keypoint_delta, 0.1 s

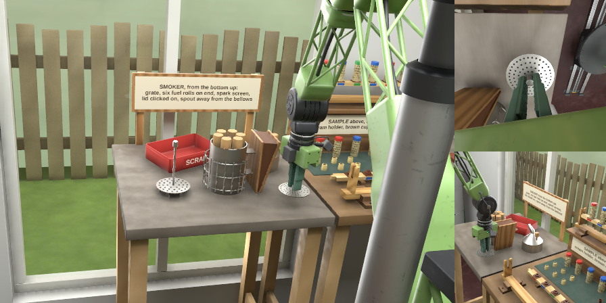R 238 628 1271, 0 100 0, 50 0 -87, 13. Base. Camera 681, 3 39 92, 100 -9 0

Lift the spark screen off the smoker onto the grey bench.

R500535500502500496498500504 B500500500
